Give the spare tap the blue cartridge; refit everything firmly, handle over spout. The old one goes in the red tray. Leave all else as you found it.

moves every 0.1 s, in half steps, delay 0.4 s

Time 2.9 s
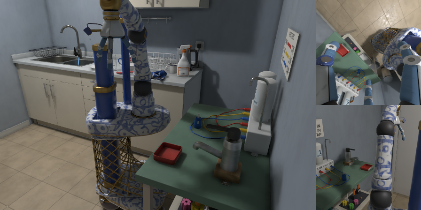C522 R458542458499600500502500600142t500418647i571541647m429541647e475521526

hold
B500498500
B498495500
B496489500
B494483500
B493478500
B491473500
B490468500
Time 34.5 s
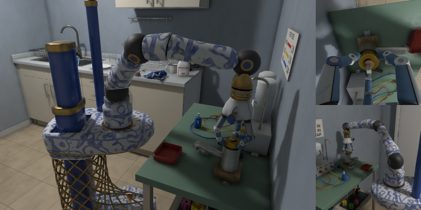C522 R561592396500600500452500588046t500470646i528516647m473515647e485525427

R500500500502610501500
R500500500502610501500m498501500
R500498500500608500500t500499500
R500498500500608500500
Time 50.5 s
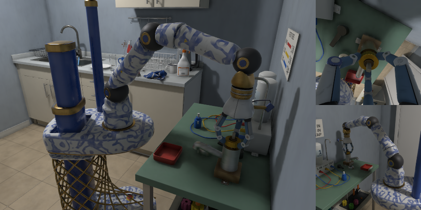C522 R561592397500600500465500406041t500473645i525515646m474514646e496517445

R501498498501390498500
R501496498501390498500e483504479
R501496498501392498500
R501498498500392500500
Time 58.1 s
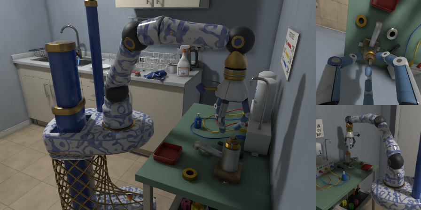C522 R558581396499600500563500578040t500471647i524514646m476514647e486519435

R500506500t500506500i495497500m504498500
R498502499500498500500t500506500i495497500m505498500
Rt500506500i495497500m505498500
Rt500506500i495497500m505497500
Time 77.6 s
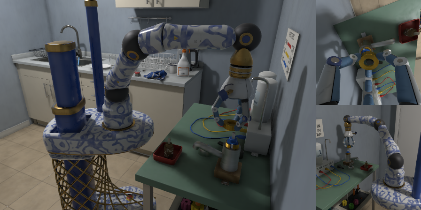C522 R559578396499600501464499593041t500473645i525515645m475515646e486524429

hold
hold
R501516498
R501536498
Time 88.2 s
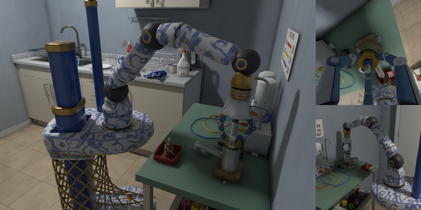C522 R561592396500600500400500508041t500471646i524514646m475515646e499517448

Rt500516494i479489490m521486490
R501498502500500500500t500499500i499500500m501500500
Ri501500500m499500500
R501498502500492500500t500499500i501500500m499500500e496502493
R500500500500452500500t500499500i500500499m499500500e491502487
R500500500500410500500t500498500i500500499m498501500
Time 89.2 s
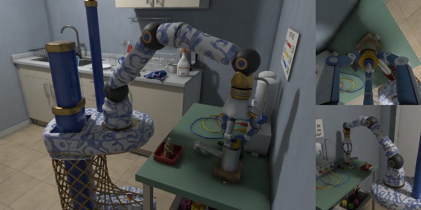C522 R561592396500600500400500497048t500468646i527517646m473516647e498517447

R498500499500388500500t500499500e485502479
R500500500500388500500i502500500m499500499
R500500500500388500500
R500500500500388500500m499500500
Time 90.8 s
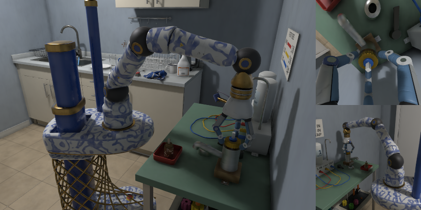C522 R561592397500600500598500521055t500465646i531518646m469518647e488521433

R500500500500388500500
R500500500500386500500t500502500i498499500m503499500e490518478
R500500500500386500500t500504500i496498500m504498500
R498500499500396500500t500504501m504498500
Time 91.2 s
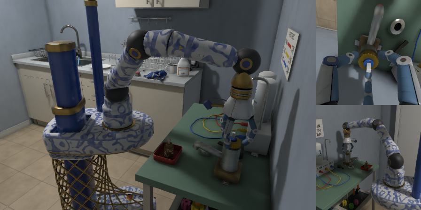C522 R561592396500600500550500587055t500465646i531518646m469518647e486523429

R499498502500434500500t500504501i496498501m504497500
R500500500500482500500t500504500i496498500m504497500
R500500500500542500500t500501500i499500500m502499500
R500500500500590500500t500518493i479488490m523488490
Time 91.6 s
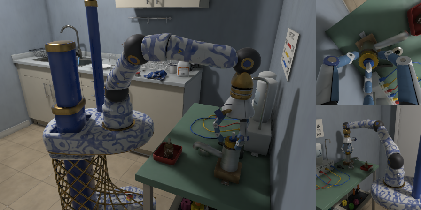C522 R561592396500600500470500595050t500467646i529517646m471517647e485526425

R500500500500610500500t500532483i462478474m539477473e504488514
R500498500500612500500t500536479i458476468m542475467
R500498500500614500500t500532482i461479472m538477471
R499496502500614500500t500530484i463480475m537478474
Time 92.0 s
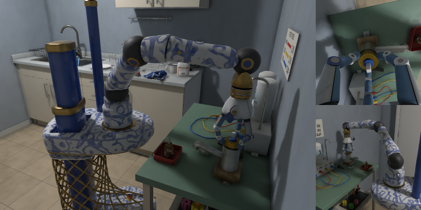C522 R561592396500600500472500596046t500469647i527515647m473516647e485525427

R499496502500614500500t500529485i463480476m536478475
R499496502500612500500
R499496502498612499500e508490517
R500496500499614502500
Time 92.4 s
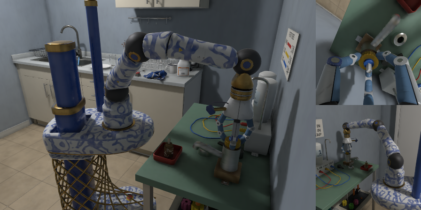C522 R561593396500600500552500585041t500472646i526514646m475515646e487523430

R500496500500614500500
R502496501500612500500
R500496500499612502500
R502496501499614502500
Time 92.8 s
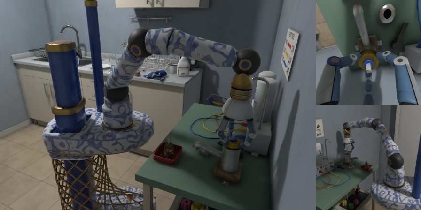C522 R561593396500600500598500519041t500472646i526514646m475515646e489521434

R500496500499614502500e508494515
R500496500500612500500i463481476
R500496500500612500500
R500496500499614502500
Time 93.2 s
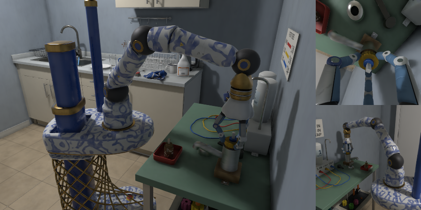C522 R561593396500600501580500440042t500472646i526514646m475515646e491519438

R500496500499614502500
R500496500500614500500
R500496500502614501500e507500510
R500496500502612501500
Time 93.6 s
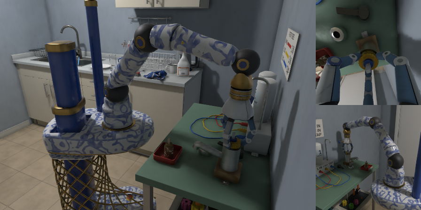C522 R561593397500600500510500400042t500472646i525514646m475515646e493517442

R498496499502612501500
R500496500499612502500
R500496500499614502500
R500496500500606500500
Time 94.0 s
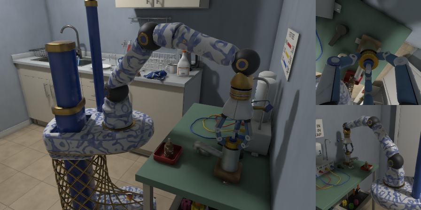C522 R561593397500600500432500426042t500472646i525515646m475514646e496517445

R498496499502568499500
hold
R499494502500504500500
hold
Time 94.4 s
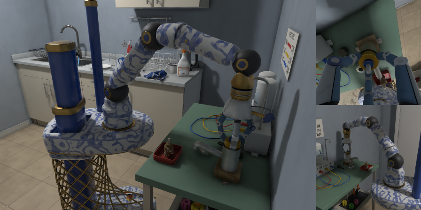C522 R561593396500600499400500499041t500472646i525515646m475515646e499517449

hold
R498496499t500522490i471485484m530484483
R498498499t500508497i489494496m511494496
Rt500499500i500500501m500500501
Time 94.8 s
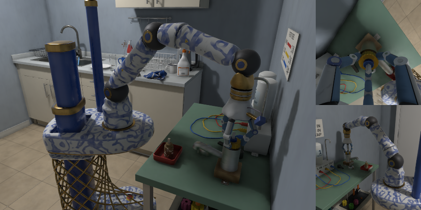C522 R561593396500600500402500520041t500472646i525515646m475515646e499517449

R499498502500492500500t500499500i501500500m499500500
R499498502500454500500t500499500i501501500m499501500
R500500500500412500500t500499499i501501499m499501499e487500482
R500500500501392498500t500497499i503501499m498502499
R500500500501386498500t500497500
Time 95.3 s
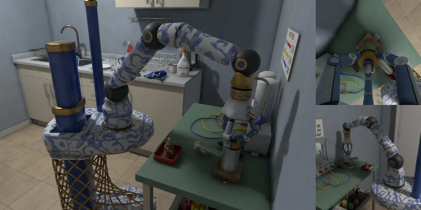C522 R561592396500600500402500517046t500469646i527516646m473515647e499517449

R500500500500386500500i502501500m498502500
R500500500500388500500i501501501
R498500499500388500500t500499501i501501501
R498500499500386500500t500499501
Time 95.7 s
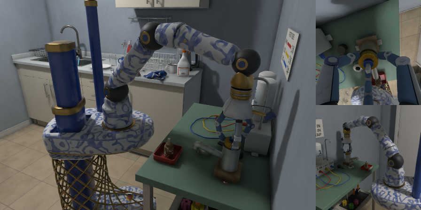C522 R561592396500600500415500448051t500467645i529517645m471517646e496517446

R500500500500386500500m499500500e485506479
R500498500500388500500t500499500
R500498500500388500500
R500498500501386498500
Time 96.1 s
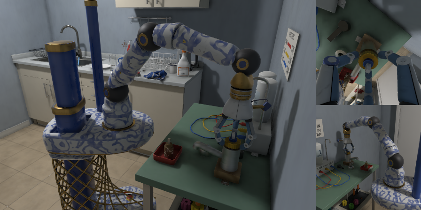C522 R561592396500600500481500402054t500465647i531518646m470518646e494517443

R500500500501388498500
R500500500500388500500
R500500500500386500500e490512476
R500500500500386500500
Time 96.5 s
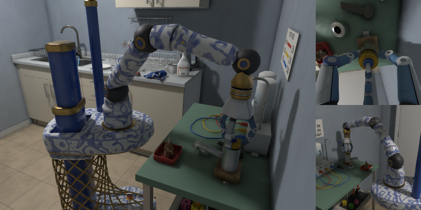C522 R561592397500600500560500420055t500464647i531518646m469518646e491518439

R498500499500388500500
R499500502500388500500
R500500500500386500500
R500498500500386500500e490512478
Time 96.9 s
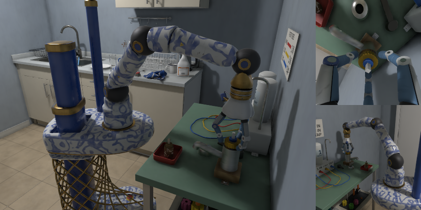C522 R561592396500600500600500491056t500464647i531518646m469518646e489520435

R500500500500386500500
R501500498500388500500
R500500500500388500500
R499500502500388500500t500503500i498499500m502499500
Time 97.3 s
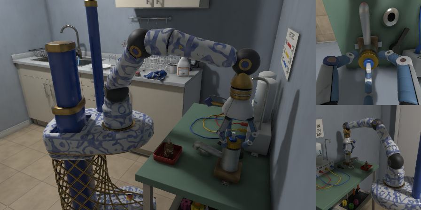C522 R561592397500600500574500567056t500464647i531518646m469518646e487522431

R500500500500386500500t500505500i496498500m504498500e490516478
R500500500500394500500t500505500
R500498500501434498500t500505500i496498500m504498500
R499498502500482500500t500504500i496497500m504498500
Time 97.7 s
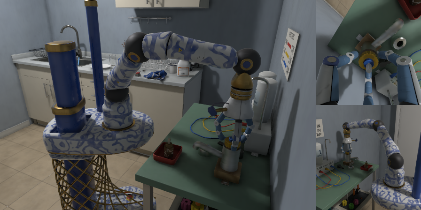C522 R561592397500600500500500600055t500465647i530518646m469518646e485525427

R500500500500540500500t500501500i499499500m501500500
R502500501500584500500t500519493i479487490m522488490
R500500500500606500500t500534482i461478473m538477474
R499498502500610500500t500538477i456475465m542474466e506488516
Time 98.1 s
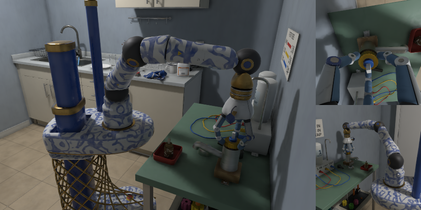C522 R561592396500600500453500588046t500469647i526516647m473516647e484527425

R499498502500608500500t500535480i459478469m538474470
R500498500500608500500t500532482i461480472m536475473
R500496500500608500500t500531483i462481474m534475475
R500496500500610500500t500531484i462481475m534475476
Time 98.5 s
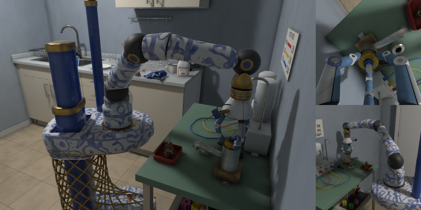C522 R561593396500600500520500598041t500472646i526513646m476516645e486524428

R502496501500608500500t500530484i462481475m533475476
R502498501499608502500e509494513
R500498500500608500500i463482476m533476477
R500498500500608500500
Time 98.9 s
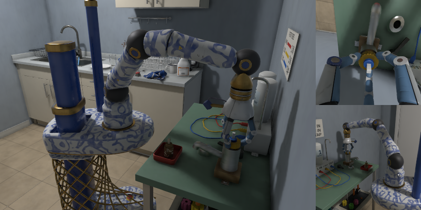C522 R561593396500600500584500554042t500472646i525514646m476516645e487521432

R500498500500610500500i462482475m534475476
R500498500500608500500
R500498500500608500500
R501498498500608500500
